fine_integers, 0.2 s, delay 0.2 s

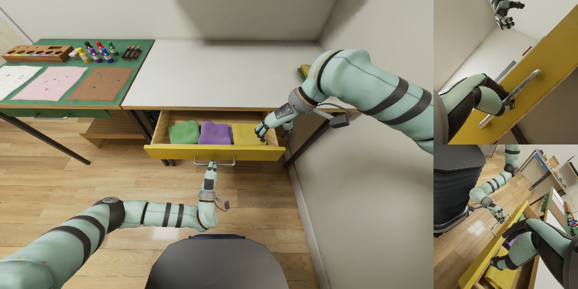R 469 -168 872, 1 -20 -98, 0 98 -20, 44, tips 13 11 104, 18 68 105, 3 68 105. L 471 13 692, 93 -7 -36, -36 3 -93, 0, tips 13 -34 104, 18 -40 104, 5 -36 102. Base. Head 0 41. Camera 220 -1 1224, 54 0 -84, 0 -100 0
46904,-16781,87223,6,31183,-3212,4428,1274,1107,10435,1802,6791,10504,330,6797,10543,47148,1287,69196,-14329,15425,-10530,0,1292,-3362,10371,1785,-3970,10450,495,-3620,10241,0,0,0,14,7219

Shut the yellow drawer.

46856,-16787,87237,7,31172,-3223,4457,1286,1074,10438,1799,6811,10505,333,6804,10538,48439,1303,69286,-14319,15440,-10515,0,1669,-6007,8975,1512,-2186,9441,417,-3222,9953,-4,-1,0,-3,7216
